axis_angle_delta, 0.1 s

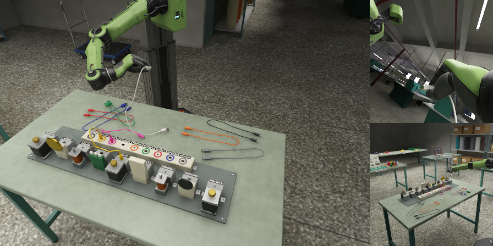R 386 -454 320, 35 83 -43, 20 39 90, 2, tips 14 34 125, 16 57 126, 6 46 62, -10 43 56. Base. Camera 1172 -981 796, -54 53 -66, 70 71 -1

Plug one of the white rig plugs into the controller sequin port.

position: -1.0 0.5 6.0; rotation: -0.28 -0.77 0.57 13.1; gripper: 0.0; thumb: 0.3 2.3 -0.9; index: 0.4 -2.2 -0.9; middle: 0.0 -0.1 0.0; ring: 0.0 0.0 0.0
base: 0.0 0.0 0.0
